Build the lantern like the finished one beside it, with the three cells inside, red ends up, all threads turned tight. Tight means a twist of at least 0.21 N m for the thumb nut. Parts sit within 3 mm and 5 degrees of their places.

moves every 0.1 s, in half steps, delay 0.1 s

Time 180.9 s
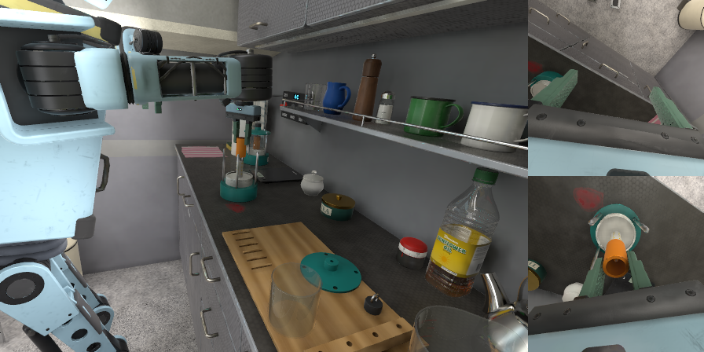C518 R484547482499600501412499548034e492494406 L403526490501600500433500574110e342484538

hold
hold
hold
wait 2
R498504500
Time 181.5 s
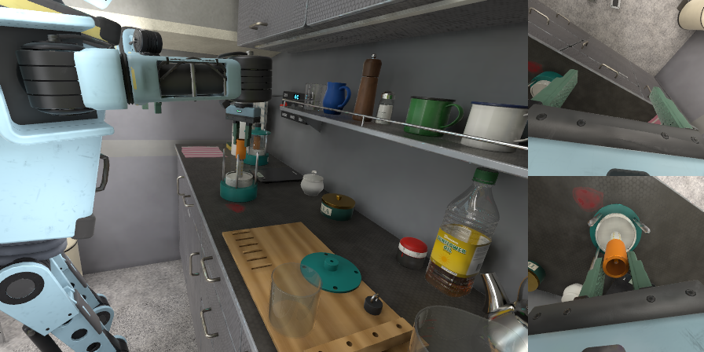C518 R484548482500600500412499548034e492495406 L402526491501600500433500574110e342484538

R498508498
R500512498
R500512500
R500512500
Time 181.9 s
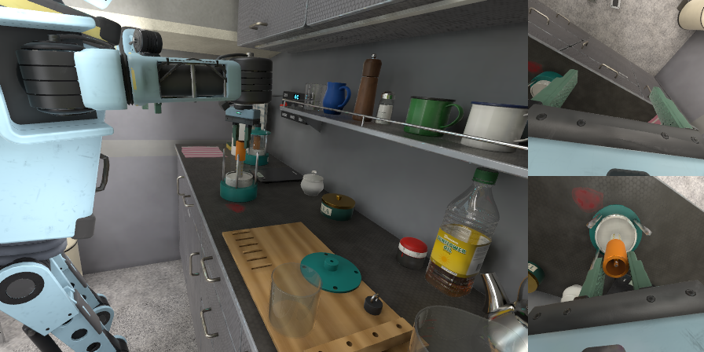C518 R483550482500600500412499548034e492495406 L402526491501600500433500574110e342484538

R500508502
hold
hold
hold
R498516500
